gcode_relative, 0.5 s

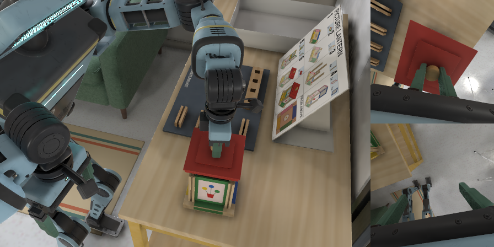R 365 -257 292, 0 0 -100, 0 -100 0, 110. L 553 54 187, 0 -1 -100, 35 -94 1, 26. Base. Camera 695 -487 904, -26 61 -75, 92 39 0

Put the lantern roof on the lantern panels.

T2 G91 G1 X2.9 Y-7.8 Z-19.6 A0.0 B0.0 C0.0 S0.0
